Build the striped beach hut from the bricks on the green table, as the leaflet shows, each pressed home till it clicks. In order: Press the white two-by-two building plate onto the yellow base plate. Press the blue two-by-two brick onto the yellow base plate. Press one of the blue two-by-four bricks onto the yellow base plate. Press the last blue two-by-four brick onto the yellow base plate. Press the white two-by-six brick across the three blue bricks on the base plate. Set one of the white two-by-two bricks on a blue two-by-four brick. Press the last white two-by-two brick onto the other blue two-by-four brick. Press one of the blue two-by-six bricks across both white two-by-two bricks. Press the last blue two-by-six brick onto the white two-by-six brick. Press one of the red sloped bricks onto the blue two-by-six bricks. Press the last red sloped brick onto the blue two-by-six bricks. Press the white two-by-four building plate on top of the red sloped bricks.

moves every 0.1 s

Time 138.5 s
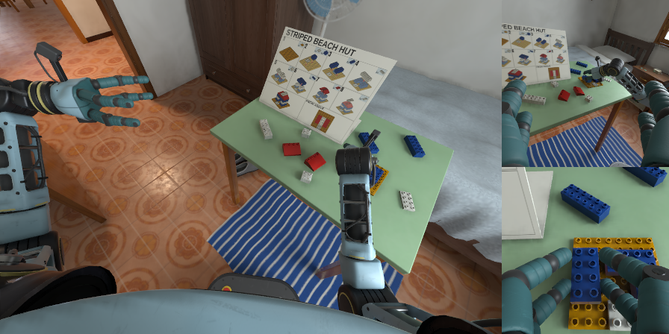C555 R588624343552564556573500432025t519479631i519521631m481522631r481478631e559620242 L441560330598513518520479404112t519566631i519434631m481434631r481566631e396599260

R503505500500501500500
hold
hold
hold
R503500498m500492498r500508498
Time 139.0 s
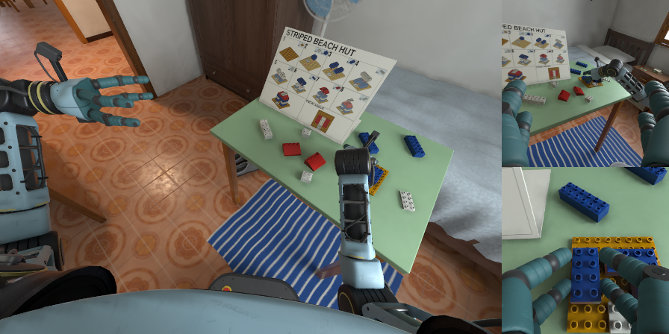C555 R588625343552564556573500431025t519479631i519521631m481522631r481478631e559620242 L441560330598513518520479404112t519566631i519434631m481434631r481566631e396599260

R505501497500501500500
R507501495
R507502495
R505502496
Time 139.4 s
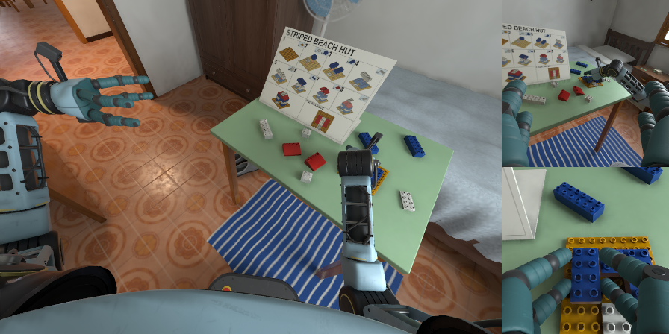C555 R590625342553564555572500431025t519479631i519521631m481522631r481478631e559620241 L441560330598513518520479404112t519566631i519434631m481434631r481566631e396599260

R503502498
R502503499
R501503499m500491498
R501504499r500509498
